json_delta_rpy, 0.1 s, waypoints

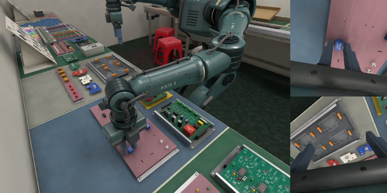R 485 -22 205, 0 0 -100, 0 100 0, 110. L 558 493 32, 0 0 -100, -94 -33 0, 23. Base. Camera 572 768 454, -20 -75 -63, -96 29 -4

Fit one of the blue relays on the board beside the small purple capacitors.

{"right": {"position": {"x": -0.2, "y": -0.2, "z": 0.1}}, "left": {"position": {"x": -0.3, "y": 0.2, "z": 0.8}, "rotation": {"roll": 0.4, "pitch": 0.5, "yaw": -0.4}, "grip": 0.07}, "base": {"forward": -0.3, "left": -0.3, "turn_left": 0.0}}
